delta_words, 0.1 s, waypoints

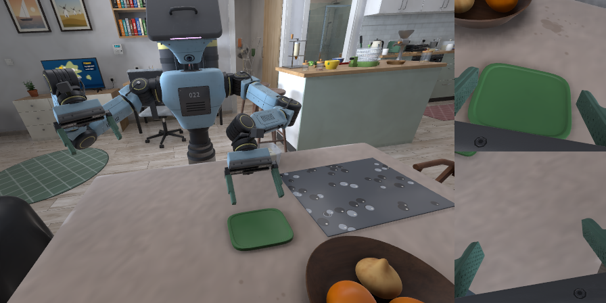R -382 227 531, 49 75 -45, -68 0 -74, 110. L 59 336 404, 14 54 -83, -99 0 -17, 110. Camera 421, -2 46 89, 100 5 0

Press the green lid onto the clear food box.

R right 0 L right 3 down 7 near 14 tipaway 0 close 34
